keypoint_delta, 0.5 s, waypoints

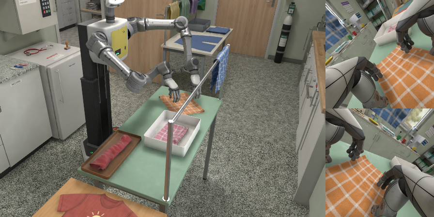R 117 964 1759, 2 100 -2, 57 -3 -82, 52, tips 13 16 134, 25 84 135, 6 85 135, -12 85 132. L 261 964 1819, 0 100 -3, -22 3 98, 51, tips 13 -17 134, 25 -85 135, 7 -85 135, -12 -85 132. Base. Camera 1847, 2 51 86, 100 -4 0

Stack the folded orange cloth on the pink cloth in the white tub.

R488538497521501514511499498t500499500i500501500m500500500r500500500 L498540497479501497489499491t500501500i500500500m500500500r500500500 B500500500
